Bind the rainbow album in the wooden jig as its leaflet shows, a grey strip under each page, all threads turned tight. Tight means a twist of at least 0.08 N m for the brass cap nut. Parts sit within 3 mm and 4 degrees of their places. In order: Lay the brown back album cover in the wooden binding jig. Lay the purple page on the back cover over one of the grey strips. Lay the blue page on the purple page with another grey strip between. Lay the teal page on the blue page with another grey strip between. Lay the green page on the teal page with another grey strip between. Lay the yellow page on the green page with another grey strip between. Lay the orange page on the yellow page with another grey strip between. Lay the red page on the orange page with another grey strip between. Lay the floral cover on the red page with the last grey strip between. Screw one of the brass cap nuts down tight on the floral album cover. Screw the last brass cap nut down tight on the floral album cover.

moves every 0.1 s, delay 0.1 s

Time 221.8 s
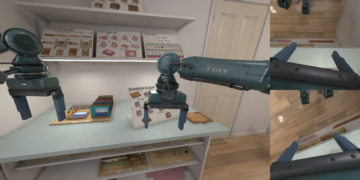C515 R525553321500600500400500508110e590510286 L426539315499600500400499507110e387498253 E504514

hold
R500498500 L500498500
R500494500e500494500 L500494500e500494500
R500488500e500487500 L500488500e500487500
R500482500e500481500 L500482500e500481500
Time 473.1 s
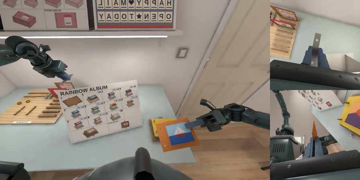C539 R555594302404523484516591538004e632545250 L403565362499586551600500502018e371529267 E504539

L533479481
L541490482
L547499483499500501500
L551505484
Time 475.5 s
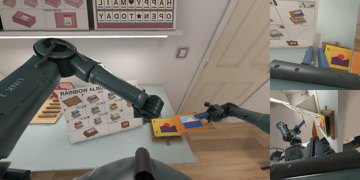C539 R587614327402514487514599501004e613565279 L516606325498587550600500503018e454527314 E504539

L530531493
L520522495
L512513497
L505505499
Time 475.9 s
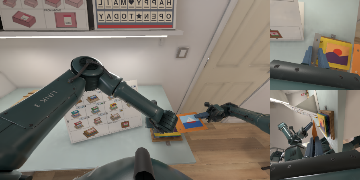C539 R587614328402514487514599501004e613565279 L527618322498587550600500503018e465536313 E504539

hold
hold
hold
L502501502
L505504503
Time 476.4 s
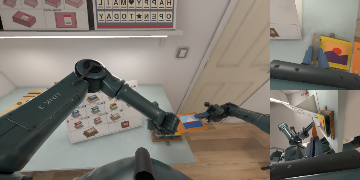C539 R587614328402514487514599501004e613565279 L528619322499587550600500503018e465536313 E504539

L508507505
L508508505
L506509503
L503510501
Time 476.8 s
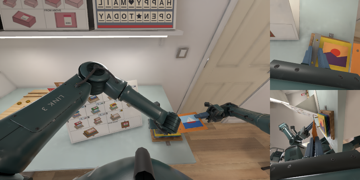C539 R587614328402514487514599501004e613565279 L531621324498587550600500503018e467538312 E504539

L501511500
L500512500e499512500
L500510500e496514501
L500506500e495513501
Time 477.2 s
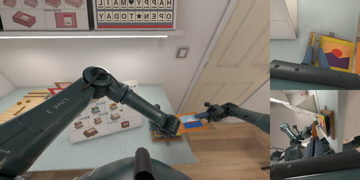C539 R587614328402514487514599501004e613565279 L531626324498587550600500503018e468542312 E504539

hold
hold
hold
hold
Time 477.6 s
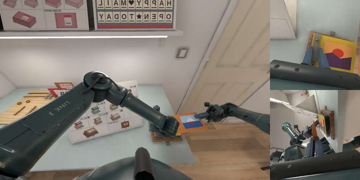C539 R587614328402514487514599501004e613565279 L531628324499587550600500503018e467546312 E504539

L500500500500500500510
L500500500500500500506
hold
hold
L500498501
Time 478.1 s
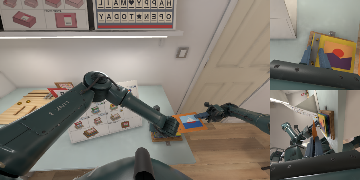C539 R587614328402514487514599501004e613565279 L531628324499587550600500503024e467546312 E504539

L500494501
R495500500 L499487498
R485501501 L499481494
R472502502500501500500 L497477486
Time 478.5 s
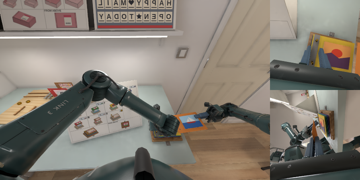C539 R586614327402514487514599501004e613565279 L531625324499587550600500503024e466544312 E504539

R458504502 L495477475
R455504502500502500500e506491497 L493481470
R461503502e502494501 L494485473500501500500
R475502502e500497502 L496490481
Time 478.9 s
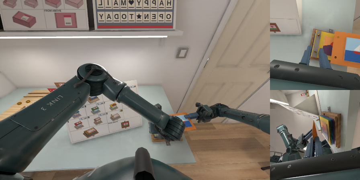C539 R568616328402514488514599501004e616561277 L529615313499587550600500503024e466538313 E504539

R487501501 L498495489
hold
L500500499
R500500500
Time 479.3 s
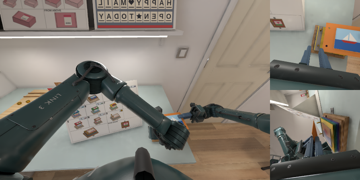C539 R563616329402514489514599501004e616560277 L528613309499587550600500502024e466537313 E504539

hold
hold
R497502500
R492503499
R487505498
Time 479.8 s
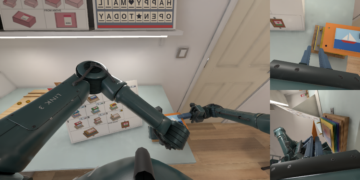C539 R563617329402514489514599501004e616561277 L528613309499587550600500502024e466537313 E504539

R485507498
R488508499
R493508500
R498510500
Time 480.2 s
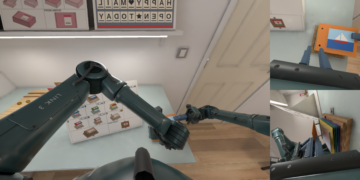C539 R557620328402514488514599500004e614563278 L528613309499587550600500502024e466537313 E504539

R499512500
R500509500
R500507500
hold
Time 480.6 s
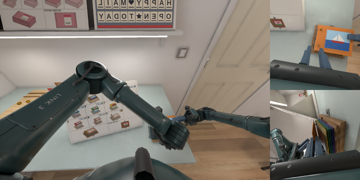C539 R557624328402514489514599501004e613565279 L528613309499587550600500502024e466537313 E504539

hold
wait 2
R500500500500500500514
hold
hold
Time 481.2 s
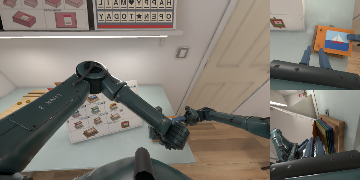C539 R557624328402514489514599501015e613565279 L528613309499587550600500502024e466537313 E504539

hold
R502500500 L497496500500501501500
R507500501 L491489500500503501500
R513500502 L482477501498505501492
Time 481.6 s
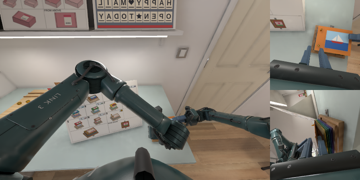C539 R557624328402514489514599501018e612565279 L527612309499587550600501501024e466537313 E504539

R519500502 L474465502497508502500
R523499503 L468459503496511503500e457466502
R523497503 L466457502496511504500
R517492502 L466456502496511504500
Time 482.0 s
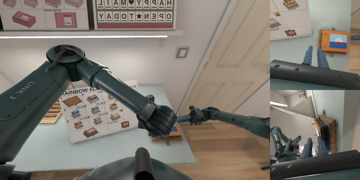C539 R567623329402514489514599501018e612567279 L514594310503589545599504486016e447523314 E504539

R509485500 L466457502497511504500
R499480498503499500500 L469462502497510503500
R487477494507498500500e515478492 L476469502497508503500
R474476489510496500503 L484479502498505502500
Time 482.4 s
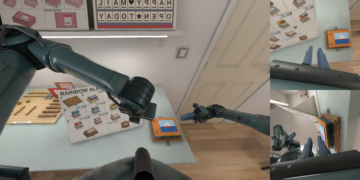C539 R567616328402515488514599505018e616561277 L501578311505591541596507471016e428514310 E504539

R463476485514494500500 L492489501499502501500
R457477483516494500500 L497496500499501501500
R455477482516494500500 L499499500
R460480484514494500500
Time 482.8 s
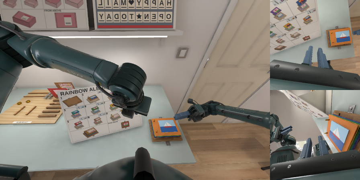C539 R552607322403518484513596525021e621555273 L499575311505592540595508469016e425513309 E504539

R470484488511495500500e502489500
R482491493507497500500e501493500
R491496496504499500500
hold
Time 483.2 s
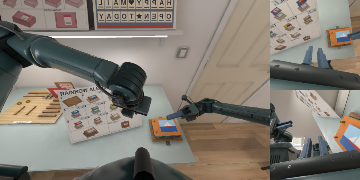C539 R541601318404520481512591539021e622551271 L499575311505592540595508469016e425513309 E504539

R500500500
hold
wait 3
B500503499
B499506498
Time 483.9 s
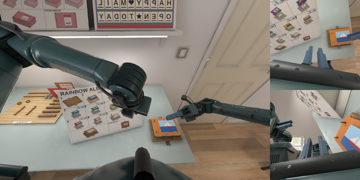C539 R540601318404520481511591540021e622551271 L499575311505592540595508469016e424513309 E504539

B498509497
B498512497
B498516496
B497519495
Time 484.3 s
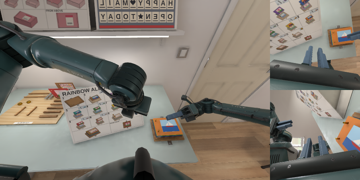C539 R540601318404520481511591540021e623551272 L499575311505592540595508469016e425513309 E504539

B497521494
B497524494
B496527493
B496529492
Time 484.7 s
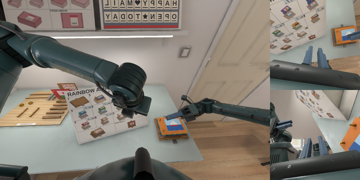C539 R540601318404520481511591539021e622551271 L499575311505592540595508469016e424513309 E504539

B495531492
B495532491
B495534490
B495536490
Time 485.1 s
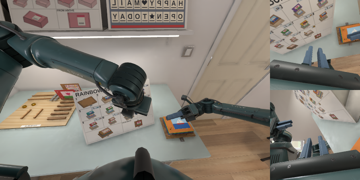C539 R540601318404520481511591540021e622551271 L499575311505592540595508469016e425513309 E504539

B495538490
B495539490
B494540489
B494540489
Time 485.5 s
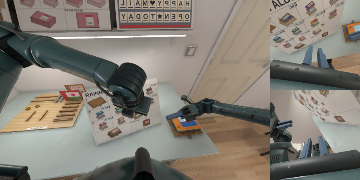C539 R541601318404520481512591540021e622551271 L499575311505592540595508469016e425513309 E504539

B494540489
B494540489
B494540489
B495539489
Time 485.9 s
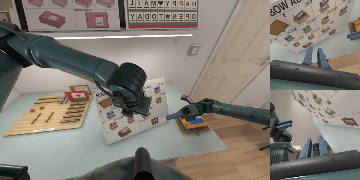C539 R540601318404520481512591540021e622551271 L499575311505592540595508469016e425513309 E504539

B495539490
B495538490
B495537490
B495535490
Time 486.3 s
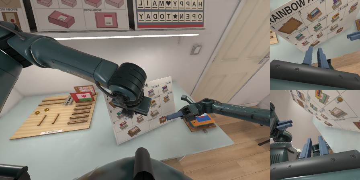C539 R541601318404521481512591540021e622551271 L499575311505592540595508469016e425513309 E504539

B495533491
B495531492
B496529492
B496527493
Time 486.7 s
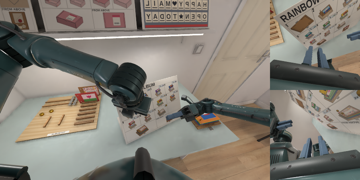C539 R541601318404520481512591540021e624551272 L499575311505592540595508469016e426513309 E504539

B496525493
B497522494
B497519495
B498516496
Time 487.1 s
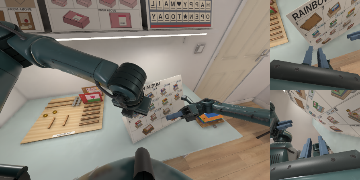C539 R541601318404521481512591540021e622551271 L499575311505592540595508469016e425513309 E504539

B498513496
B498510497
B499507498
hold
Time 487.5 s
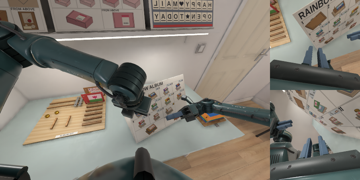C539 R541601318404521481512591540021e623551271 L499575311505592540595508469016e425513309 E504539

hold
hold
hold
hold
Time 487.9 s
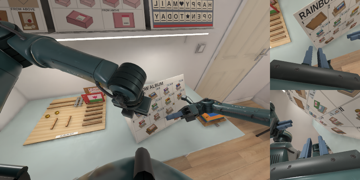C539 R540601318404520481511591540021e622551271 L499575311505592540595508469016e425513309 E504539

hold
hold
R493494500503499500500 L493503505499503501500
R483487500507498500500 L484507511498506501500
R470477501511496500500 L471513519497509502500
